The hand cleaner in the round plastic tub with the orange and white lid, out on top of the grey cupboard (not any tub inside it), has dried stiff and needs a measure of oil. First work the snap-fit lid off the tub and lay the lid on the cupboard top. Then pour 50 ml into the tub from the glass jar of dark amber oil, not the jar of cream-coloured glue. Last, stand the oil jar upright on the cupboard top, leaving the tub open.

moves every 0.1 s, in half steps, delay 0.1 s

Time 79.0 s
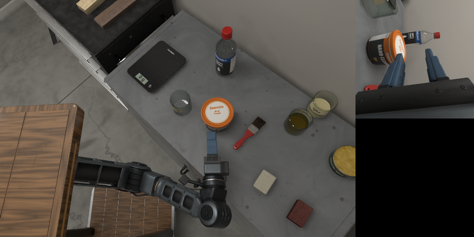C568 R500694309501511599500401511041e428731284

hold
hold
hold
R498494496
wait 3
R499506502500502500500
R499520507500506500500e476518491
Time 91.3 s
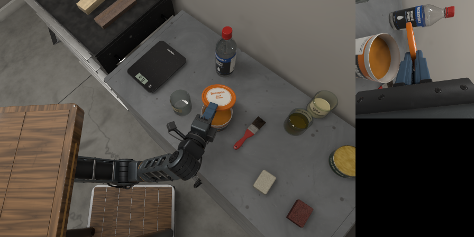C568 R504694335541526587511403524008e414740290

R545502465499518502500
R564502452497526503500
R579504441497534503500
R584504435495538503500e522486490
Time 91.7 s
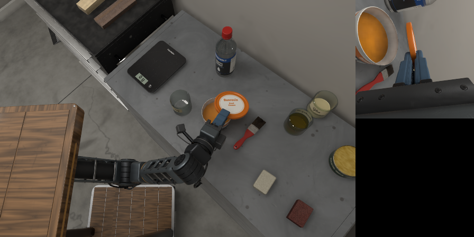C568 R515695327553528580517404523008e417739289

R588506430495538503500
R588506430497538503500
R580514436497536503500
R568524445496532502500
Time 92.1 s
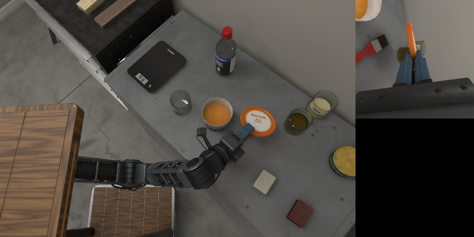C568 R534698314571532563525405520008e422736288

R554542454496528502500
R542558462497524503500
R530564470499520502500
R521564478500514500500
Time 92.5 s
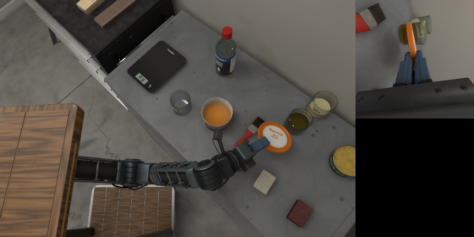C568 R545708305581535548531406517008e423735289

R513556488500510500500
R506546492
R502534494
R500526494
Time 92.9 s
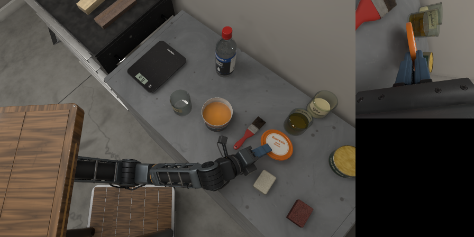C568 R547720303583535543532407516008e418738289

R498514496
R498506499
hold
R498500499499500502500
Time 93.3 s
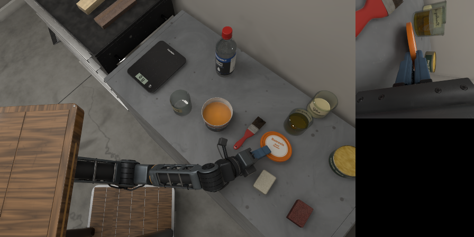C568 R548723303584535542531406515008e417739289

hold
hold
R498498499499500502522
hold
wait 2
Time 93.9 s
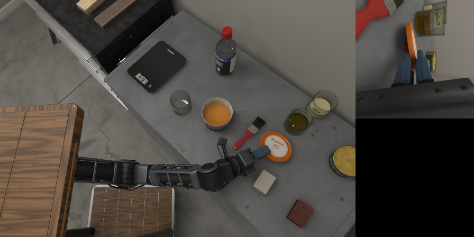C568 R547723303584535542531406516012e417739289

hold
hold
R497498497500500503500
R494500495498500506500
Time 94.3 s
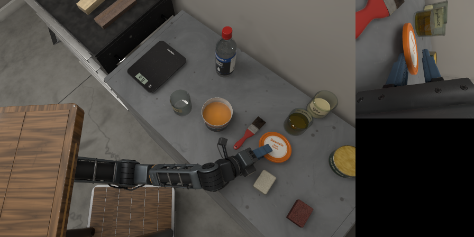C568 R547723303583536542532407516030e417739289

R491502492495500512500
R485504490490500518500
R481504489489500519500
R476502488491500516500
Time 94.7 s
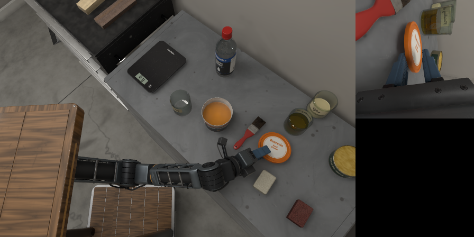C568 R545724301579546540541411521030e418738289

R476500488494500513500e502500491
R482496490497500510500
R488496493
hold
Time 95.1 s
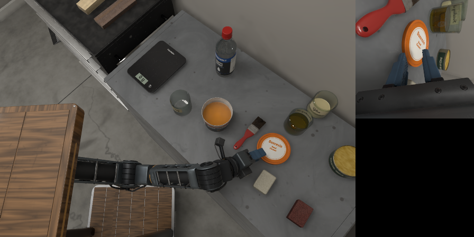C568 R541725300575554538549416524030e419737288

hold
hold
R498486499503502503500
R498476499508504506540
R502462501515506510540
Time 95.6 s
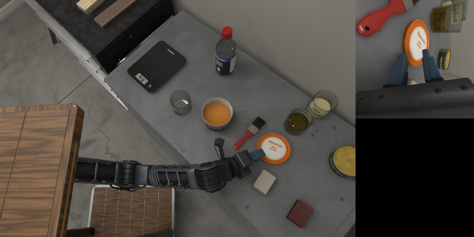C568 R541724299575555538549416523030e420737288

R505456504521508512540
R509454508526510516540
R514456512529510519540
R518460515530510520540
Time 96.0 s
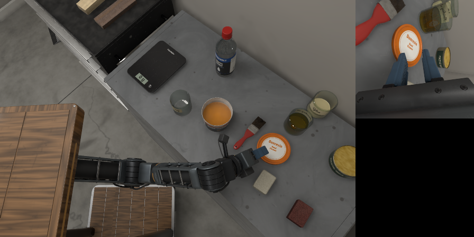C568 R542716300572556542558419509030e426733289

R520466517530512520540
R523470517530512520540
R523472517530512520540
R524478518530512520540
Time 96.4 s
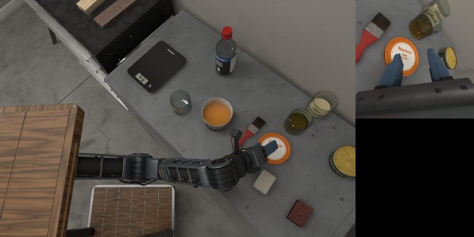C568 R547710304567556548569429487053e433726293

R526484519530510520532
R527488520531510519500
R527492520530512517500e520476507
R530496520529512519500
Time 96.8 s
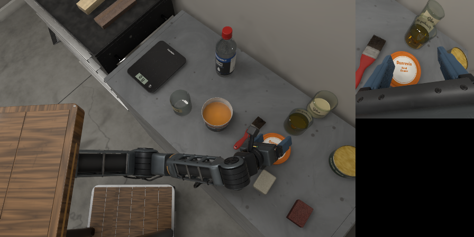C568 R552706309563554556577445467088e439719296

R531494519530512520500
R529494522530512520500
R527494520530512520500
R529494519530512517500
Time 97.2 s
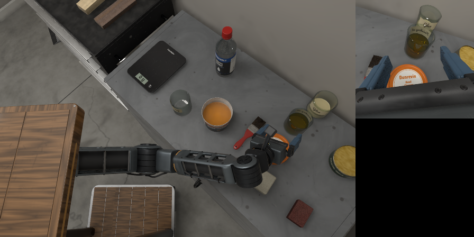C568 R559706314560551562580466450094e444713298

R530494520530512517500
R527494518527512518500
R522492514524510515500
R517494511518506513500
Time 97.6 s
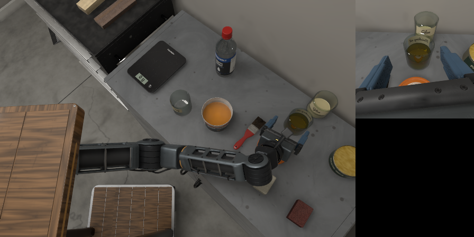C568 R565706319559545567578489439094e448707300

R510494506512504507500
hold
R498496499
hold
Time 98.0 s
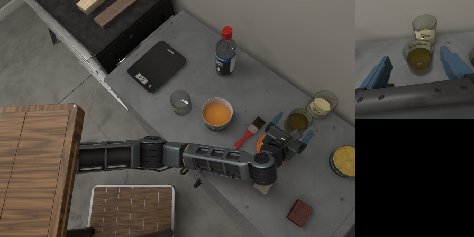C568 R568706320558543569577500436094e449704300

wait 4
R497494497
hold
hold
hold
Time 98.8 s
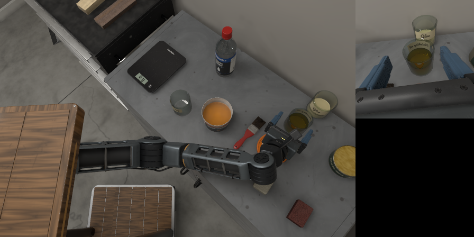C568 R568706321558543569576500436094e449705301

R502504501
R506514505
R514528512
R521540515
R524548518
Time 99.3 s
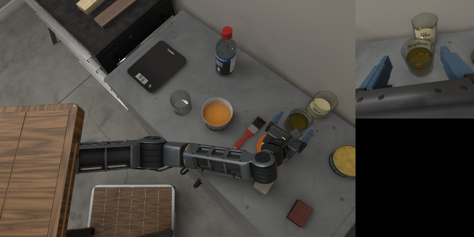C568 R570709322558543569577500436094e449704300

R524546518502502501500
R521542518
R520532517
R516524516
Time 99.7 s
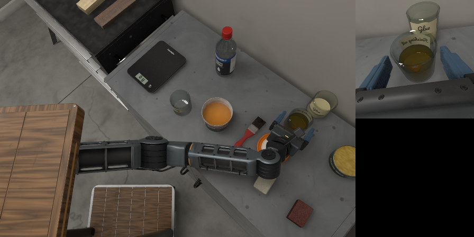C568 R575720327558543569576501435094e452701299

R511518515
R508510509
R506504505
hold
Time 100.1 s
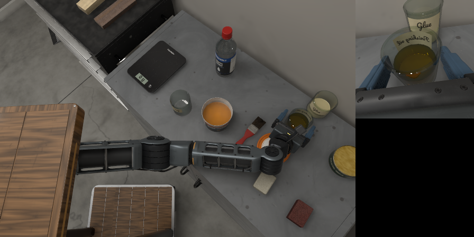C568 R578725330558543569576501435094e454697298

R498496499
hold
R497496497501500498460
R498496499501500498460
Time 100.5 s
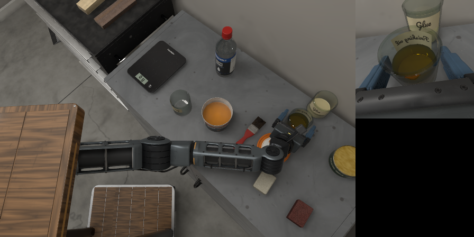C568 R579725331558543569576501435094e454696297

R498496499500500500460
hold
R497494497500500500460
R497494497500500500490
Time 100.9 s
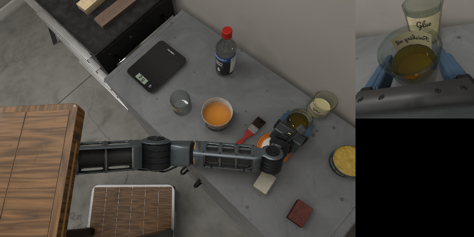C568 R579726331559542569576501435079e455696297

R497494497500500500490
R498494499501500498490
hold
hold
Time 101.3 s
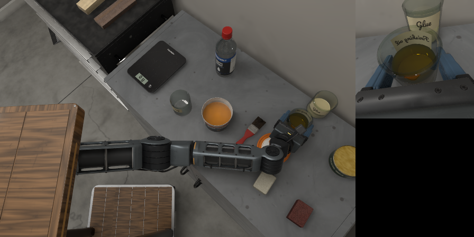C568 R579726331559542569576501435079e454696298

hold
hold
hold
hold
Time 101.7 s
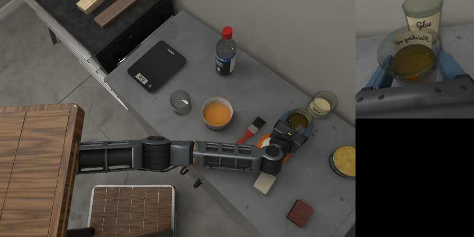C568 R579726331559542569576501435079e454696298

hold
hold
hold
R498486499
R497476497
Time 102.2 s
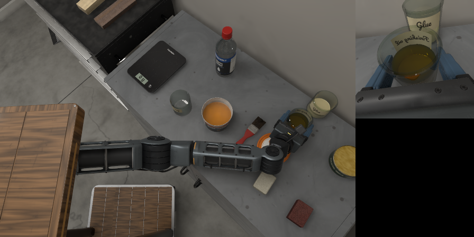C568 R579725331559542569576501435079e454696298

R494464498
R490456499498498499500
R479444500497496497500
R466438500498496496500
